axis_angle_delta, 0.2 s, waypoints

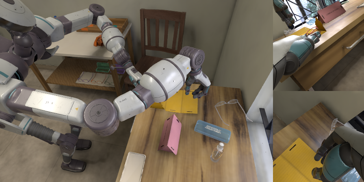R 940 -6 841, -33 -1 -94, 94 5 -33, 19, tips 21 38 153, 29 77 155, 6 78 154. L 635 131 711, 10 -31 -95, -79 55 -26, 34, tips 73 -128 91, 37 -177 119, 7 -188 127. Base. Camera 766 -668 1548, -12 69 -71, 99 8 -10

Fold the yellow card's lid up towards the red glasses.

right position: 0.6 0.0 -1.0; rotation: 0.01 0.04 -1.00 8.6; gripper: 2.9; thumb: 0.0 -0.5 0.0; index: 0.0 0.6 0.0; middle: 0.0 0.5 0.0
left position: -0.1 0.0 -1.0; rotation: 0.43 0.87 0.24 4.3; gripper: 2.0; thumb: 0.0 0.0 0.0; index: 0.0 0.1 0.0; middle: -0.5 1.4 1.4
base: 0.0 0.0 0.0
